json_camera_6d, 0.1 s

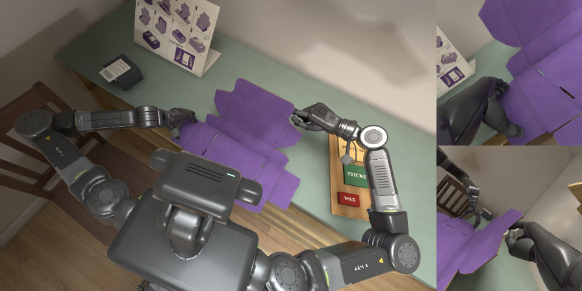R 264 -82 724, -53 -1 85, -63 -66 -40, 0, tips 33 78 95, 29 110 121, 6 40 64, -10 37 59, -22 37 54. L -134 -69 881, 10 46 88, -62 72 -31, 92, tips 14 7 124, 22 -100 125, 4 -100 125, -13 -101 121, -28 -99 105. Base. Camera 1602, 5 -40 -91
{"right": {"position": [0.264, -0.082, 0.724], "rotation": [-0.568, 0.748, -0.342, -0.631, -0.663, -0.402], "gripper": 0.000, "thumb": [0.033, 0.078, 0.095], "index": [0.029, 0.110, 0.121], "middle": [0.006, 0.040, 0.064], "ring": [-0.010, 0.037, 0.059], "little": [-0.022, 0.037, 0.054]}, "left": {"position": [-0.134, -0.069, 0.881], "rotation": [0.782, 0.510, -0.358, -0.615, 0.724, -0.312], "gripper": 0.092, "thumb": [0.014, 0.007, 0.124], "index": [0.022, -0.100, 0.125], "middle": [0.004, -0.100, 0.125], "ring": [-0.013, -0.101, 0.121], "little": [-0.028, -0.099, 0.105]}, "base": [0.000, 0.000, 0.000]}

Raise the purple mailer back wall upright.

{"right": {"position": [0.239, -0.041, 0.717], "rotation": [-0.483, 0.793, -0.370, -0.719, -0.601, -0.349], "gripper": 0.000, "thumb": [0.033, 0.078, 0.095], "index": [0.029, 0.109, 0.121], "middle": [0.006, 0.040, 0.064], "ring": [-0.010, 0.037, 0.059], "little": [-0.022, 0.037, 0.055]}, "left": {"position": [-0.135, -0.062, 0.893], "rotation": [0.782, 0.505, -0.365, -0.616, 0.714, -0.332], "gripper": 0.092, "thumb": [0.015, 0.001, 0.125], "index": [0.022, -0.100, 0.125], "middle": [0.003, -0.108, 0.126], "ring": [-0.013, -0.101, 0.121], "little": [-0.028, -0.100, 0.104]}, "base": [0.000, 0.000, 0.000]}
